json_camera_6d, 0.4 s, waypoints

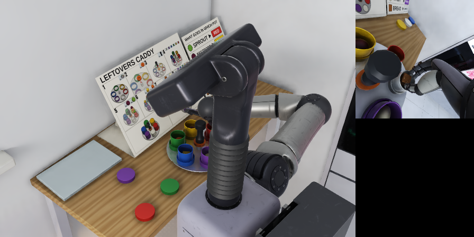R 154 62 1355, 1 79 61, 71 -44 56, 23, tips 12 22 105, 21 59 106, 5 55 105, -8 35 50. Base. Camera 950, 0 -79 -61
{"arm": {"position": [0.154, 0.062, 1.355], "rotation": [-0.709, -0.427, 0.561, 0.705, -0.437, 0.559], "gripper": 0.023, "thumb": [0.012, 0.022, 0.105], "index": [0.021, 0.059, 0.106], "middle": [0.005, 0.055, 0.105], "ring": [-0.008, 0.035, 0.050]}, "base": [0.000, 0.000, 0.000]}

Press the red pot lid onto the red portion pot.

{"arm": {"position": [0.154, 0.039, 1.338], "rotation": [-0.709, -0.428, 0.561, 0.705, -0.436, 0.559], "gripper": 0.075, "thumb": [0.012, -0.008, 0.104], "index": [0.020, 0.087, 0.105], "middle": [0.005, 0.086, 0.105], "ring": [-0.008, 0.034, 0.054]}, "base": [0.000, 0.000, 0.000]}
